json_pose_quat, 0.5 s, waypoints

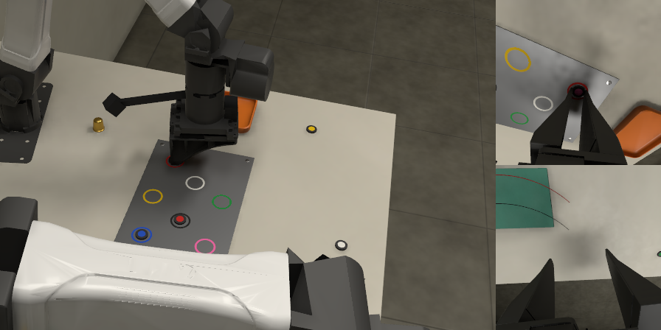R 399 -295 128, -4 6 -100, 2 100 6, 75. L 315 221 14, 2 0 -100, -2 100 0, 17. Camera 359 -603 804, 6 71 -70, 100 -1 8
{"right": {"position": [0.399, -0.295, 0.128], "rotation": [0.022, -0.008, -0.999, -0.029], "gripper": 0.075}, "left": {"position": [0.315, 0.221, 0.014], "rotation": [0.010, -0.008, 1.000, 0.001], "gripper": 0.017}}

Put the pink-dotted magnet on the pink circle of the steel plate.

{"left": {"position": [0.324, 0.213, 0.028], "rotation": [0.018, 0.000, 1.000, 0.000], "gripper": 0.013}}
